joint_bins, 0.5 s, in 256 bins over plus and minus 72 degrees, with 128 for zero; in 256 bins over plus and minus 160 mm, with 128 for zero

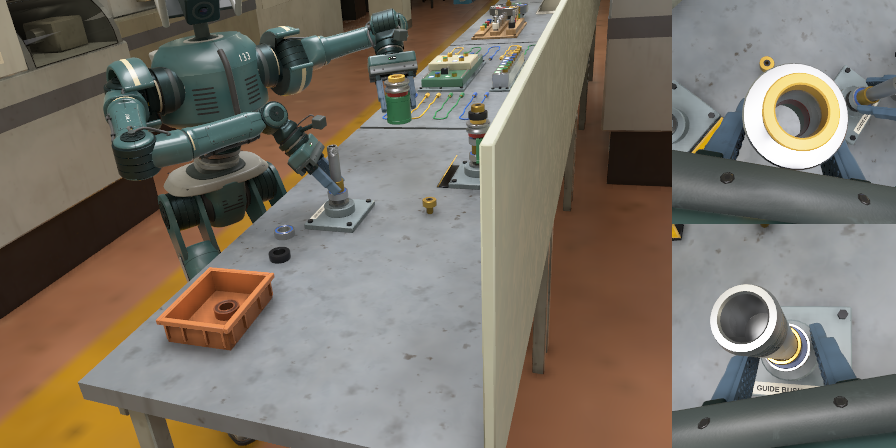R joints 80 18 -89 110 -127 65 50, 446 87 84, 41 45 -79, 74 -67 0, 48. L joints 120 81 -104 124 -86 65 15, 445 282 222, 53 -30 -79, -50 -87 0, 57. Torso joints 372. Base. Camera 1579 -593 617, -78 46 -43, 55 83 -11

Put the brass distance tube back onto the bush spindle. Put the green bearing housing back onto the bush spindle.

136 128 134 129 139 134 126 112 128 128 128 128 128 128 128 111 127 128 128 128
